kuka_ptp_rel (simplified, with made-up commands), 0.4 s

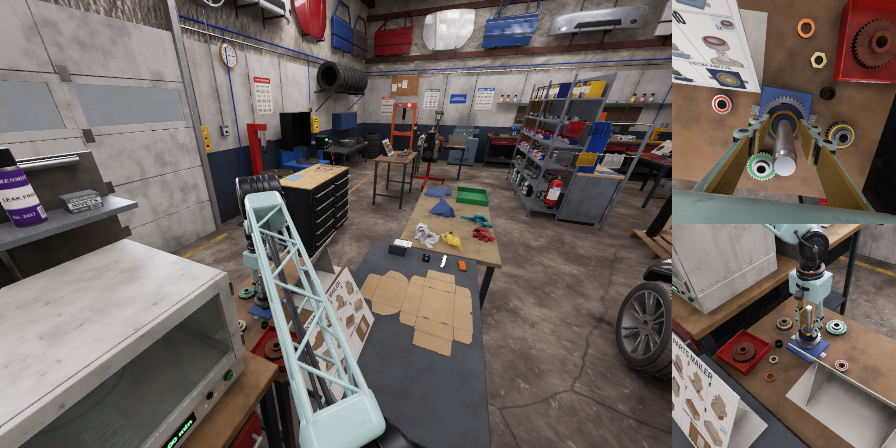R joints 43 69 63 0 48 -43, 767 -677 126, 0 0 -100, 0 100 0, 56. Torso joints 287. Camera 16 126 989, 36 -83 -43, -92 -40 0

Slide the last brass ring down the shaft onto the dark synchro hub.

PTP_REL {A1 -0.01, A2 0.12, A3 -0.11, A4 -0.02, A5 0.01, A6 0.02}
GRIP(71.0)
